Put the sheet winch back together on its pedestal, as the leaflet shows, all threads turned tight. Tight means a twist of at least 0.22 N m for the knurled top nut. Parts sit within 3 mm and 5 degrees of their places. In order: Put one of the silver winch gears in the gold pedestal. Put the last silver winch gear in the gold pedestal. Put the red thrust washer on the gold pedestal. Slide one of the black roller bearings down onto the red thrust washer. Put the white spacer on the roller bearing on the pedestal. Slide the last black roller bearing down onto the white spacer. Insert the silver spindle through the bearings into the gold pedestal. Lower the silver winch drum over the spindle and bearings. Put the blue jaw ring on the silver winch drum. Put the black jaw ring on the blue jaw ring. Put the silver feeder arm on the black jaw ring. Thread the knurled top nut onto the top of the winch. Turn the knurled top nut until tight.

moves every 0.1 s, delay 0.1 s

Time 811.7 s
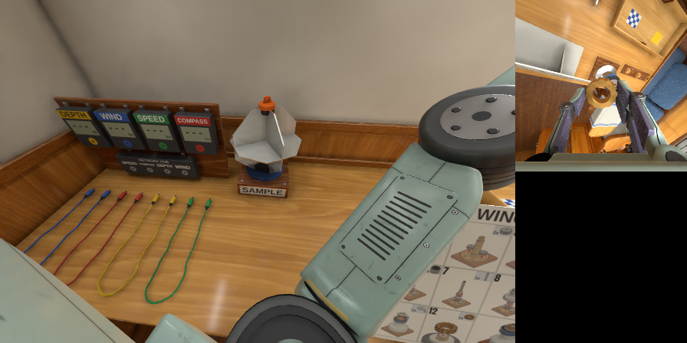C542 R661529288537592486589468532051e566528291

R529530460501488503500
R522534458501487504500
R514535458500487505500
R507535457500487506500
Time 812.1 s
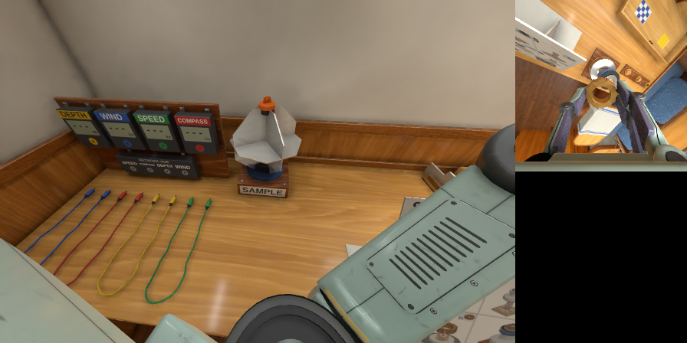C542 R673540272535594494584472547051e575531281

R502534459500487507500
R499527466500489506500
R498517477500492505500
R499509488
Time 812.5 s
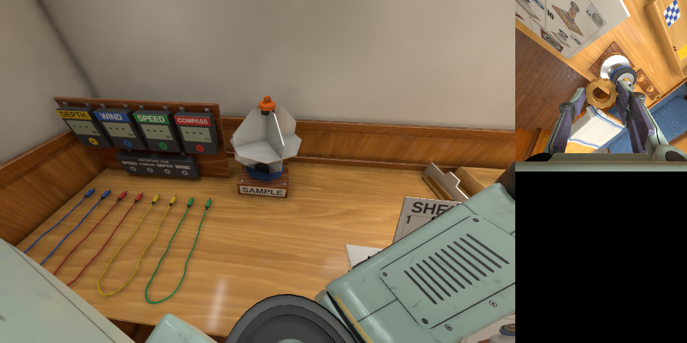C542 R675554255527596500576479561051e580535277

R500504495500498501500
hold
R499499500
hold
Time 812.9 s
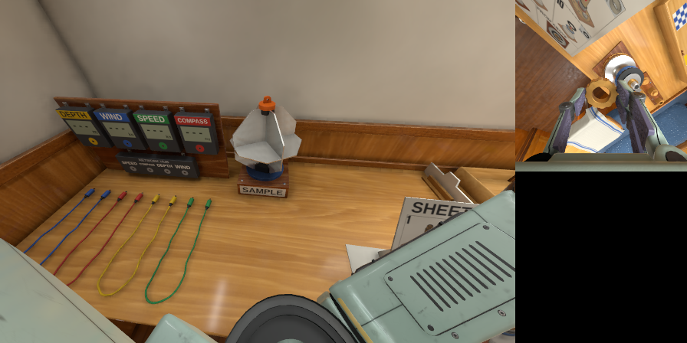C542 R675557252524597501574481564051e581536275

hold
hold
B500499500
B498495500
B496490500
